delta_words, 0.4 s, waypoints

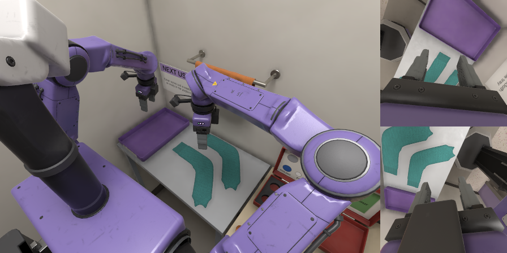R 13 470 449, 0 100 0, -18 0 -98, 58. L -223 507 713, -17 97 15, 36 -8 93, 58. Base. Camera 1638, -5 68 73, 100 7 0

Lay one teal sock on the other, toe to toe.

R right 47 down 110 away 21 cw 27 close 9 L right 79 down 124 away 8 tipaway 1 cw 32 tipleft 5 close 9 B500500500
